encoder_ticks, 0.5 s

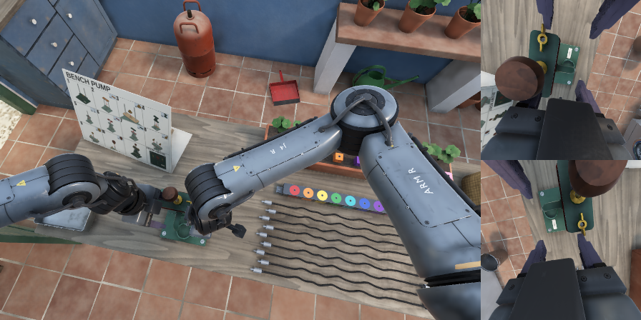R joints 78 7 -102 112 -68 -26 123, 313 84 218, 11 25 -96, 92 -39 0, 64. L joints 96 49 -122 121 -53 1 44, 355 181 218, -11 -25 -96, -92 39 0, 64. Torso joints 593. Base. Camera 214 -12 880, 35 -8 -93, -21 -98 0
2935,2126,886,3321,1274,1755,3451,64,3135,2609,660,3419,1448,2057,2545,64,593,0,0,2048

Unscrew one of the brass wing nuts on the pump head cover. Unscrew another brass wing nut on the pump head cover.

2935,2080,904,3198,1288,1801,3379,64,3152,2621,644,3332,1446,2122,2462,64,595,0,0,2048
